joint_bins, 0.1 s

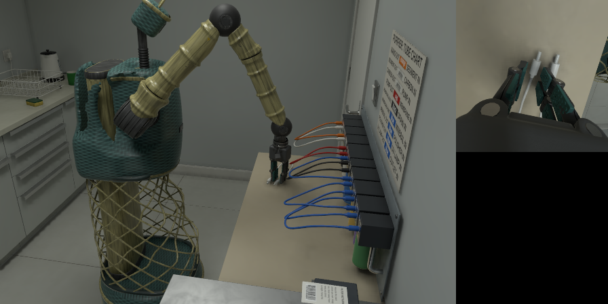R joints 141 -8 9 115 -1 -24 125, 655 -97 856, 1 0 -100, -92 38 -1, 28. Torso joints 587. Base. Camera 673 -1685 1688, -14 90 -41, 99 15 0

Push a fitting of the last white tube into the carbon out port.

128 128 128 128 127 129 129 64 128 128 128 128
